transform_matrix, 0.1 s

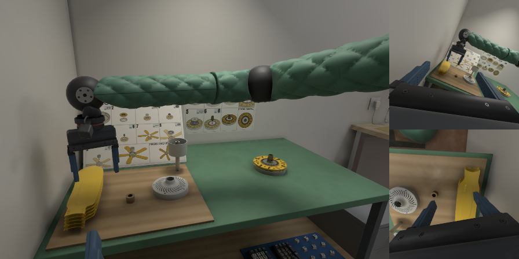R 821 98 134, -7 1 -100, 25 97 -1, 88. L 508 285 213, 91 -41 8, -42 -89 20, 110. Base. Camera 277 292 416, 66 -69 -29, -72 -69 3
right matrix: -0.966 0.247 -0.073 0.821 0.247 0.969 0.012 0.098 0.074 -0.006 -0.997 0.134; gripper: 0.088
left matrix: 0.012 -0.418 0.908 0.508 0.211 -0.887 -0.411 0.285 0.977 0.196 0.077 0.213; gripper: 0.110
base: 0.000 0.000 0.000

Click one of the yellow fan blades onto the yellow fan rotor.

right matrix: -0.911 0.412 -0.025 0.831 0.411 0.911 0.011 0.127 0.028 -0.001 -1.000 0.128
left matrix: 0.012 -0.418 0.908 0.508 0.209 -0.887 -0.411 0.285 0.978 0.195 0.077 0.213
